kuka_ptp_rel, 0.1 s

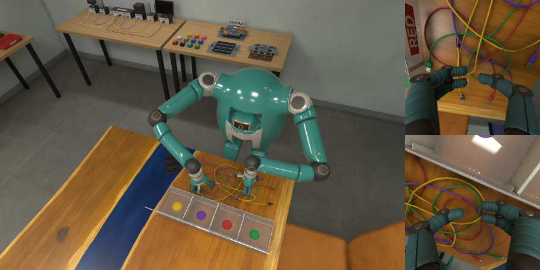R joints 81 51 -85 99 -92 64 -51, 435 -113 792, -8 17 -98, 41 -89 -19, 28, tips 0 -23 129, 12 22 131, -12 22 131. L joints 62 43 -59 118 64 -98 88, 367 103 821, 1 0 -100, -99 -14 -1, 17, tips 0 18 129, 12 -16 131, -12 -16 131. Torso joints 468. Base. Camera 1056 182 2017, -60 -28 -75, -37 93 -4

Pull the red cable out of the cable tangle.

R: PTP_REL {A1 -0.17, A2 -0.15, A3 -0.07, A4 -0.19, A5 -0.16, A6 -0.15, A7 -0.05}
L: PTP_REL {A1 -0.38, A2 -0.45, A3 -1.04, A4 -0.35, A5 -0.99, A6 0.80, A7 -1.89}
L: GRIP(16.9)
